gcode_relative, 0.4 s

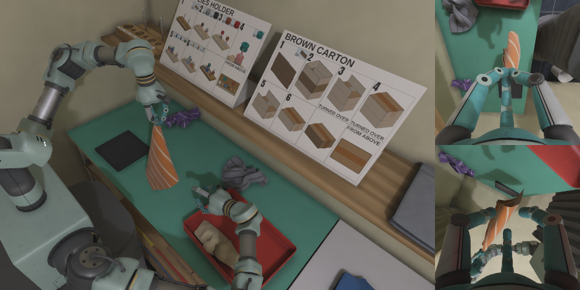R 472 -144 162, -1 91 -41, -100 0 2, 46, tips 0 -31 147, 27 15 146, -27 15 146. L 459 64 392, 5 -16 -99, -85 -52 4, 0, tips 0 8 148, 5 0 148, -4 -5 147. Base. Camera 47 -579 1043, 53 46 -71, 70 -71 6

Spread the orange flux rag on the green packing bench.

T1 G91 G1 X0.4 Y4.1 Z0.8 A0.0 B0.0 C0.0 S42.8
T1 M100 (thumb) 0.0 2.0 -0.5
T1 M100 (index) -2.5 -1.4 -0.5
T1 M100 (middle) 2.5 -0.9 -0.5
T2 G91 G1 X0.4 Y-0.1 Z0.6 A2.5 B-1.0 C-14.9 S41.2
